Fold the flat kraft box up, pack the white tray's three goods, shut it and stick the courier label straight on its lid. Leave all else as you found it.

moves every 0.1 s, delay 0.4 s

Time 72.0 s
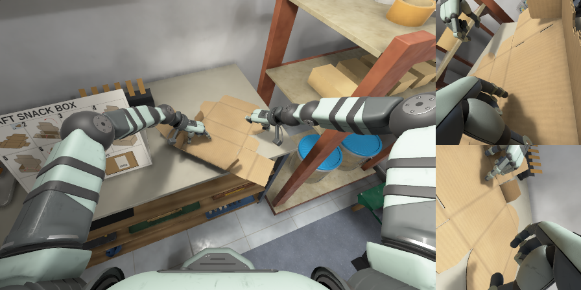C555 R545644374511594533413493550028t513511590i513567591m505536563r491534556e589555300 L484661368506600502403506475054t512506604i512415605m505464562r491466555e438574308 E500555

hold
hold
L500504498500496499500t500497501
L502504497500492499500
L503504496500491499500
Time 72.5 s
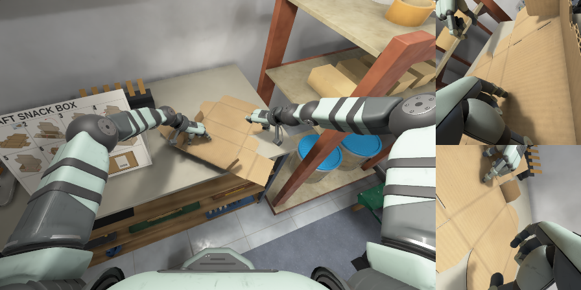C555 R545644374511594533414493550028t513511590i513567591m505536563r491534556e589555300 L484663368506600502403506476056t513508604i512415605m505464562r491466555e438576308 E500555

L503503496500491499500t502495501
L504503496500491499500t504494502
L505503496500490499500t506493502
L505503495500490499500t507492503
L505503495500490498500t508491503
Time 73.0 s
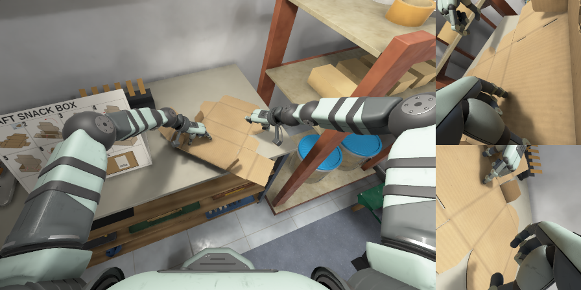C555 R544644374511594533413493550028t513511590i513567591m505536563r491534556e589555300 L485664368505600502406505467058t509510603i512415605m505464562r491466555e438573308 E500555

L505503496500491498500t509491503e496502500
L505504496500491499500t509491503e497504500
L503506496500494499500t509491503
L502508496t509491503
Lt509490503
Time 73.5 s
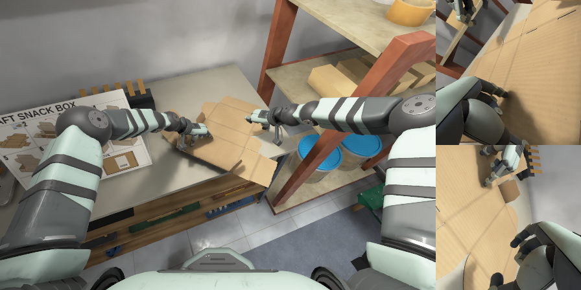C555 R544644374511594533413493550028t513511590i513567591m505536563r491534556e589555300 L487663368504600503412505452057t509509603i512415605m505464562r491466555e437570308 E500555

L501508496t510490503
Lt510489503
Lt510488503
Lt510488503
L501507495499499499500t510487502
